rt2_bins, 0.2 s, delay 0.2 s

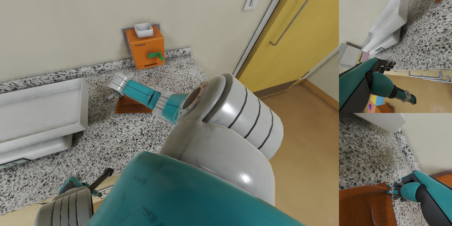R 428 -307 43, 6 -3 -100, 88 -47 7, 0, tips 10 27 83, 17 32 83, 5 33 84, -8 28 81, -18 30 72. L 255 18 100, 0 0 -100, -100 0 0, 63, tips 10 8 81, 14 -69 82, 3 -70 83, -8 -70 80, -19 -69 68. Camera 56 -65 477, 24 -49 -84, -90 -44 0

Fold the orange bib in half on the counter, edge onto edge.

0 128 127 126 129 128 130 255 128 128 128 128 128 128 128 128 128 128 128 128 128 128 128 128 128 128 128 128 128 0 128 128 128 128 128 128 128 128 128 128 128 128 128 128 128
